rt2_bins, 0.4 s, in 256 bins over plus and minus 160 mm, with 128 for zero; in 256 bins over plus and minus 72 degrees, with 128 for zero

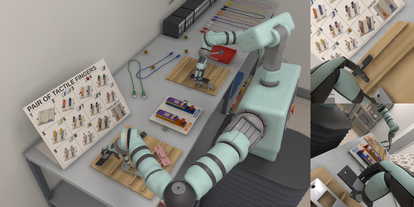R 397 -239 931, 0 2 -100, -1 100 2, 29, tips 14 19 105, 18 61 105, 4 61 105. L 486 388 893, -10 0 -99, -99 1 10, 76, tips 12 11 103, 18 -42 103, 4 -113 98. Base. Camera 15 927 1847, 36 -64 -68, -87 -50 1

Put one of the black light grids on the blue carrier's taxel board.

0 141 196 128 129 128 127 210 128 128 128 128 128 128 128 128 128 128 128 128 128 128 128 23 128 128 128 127 130 126 128 128 128 128 128 128
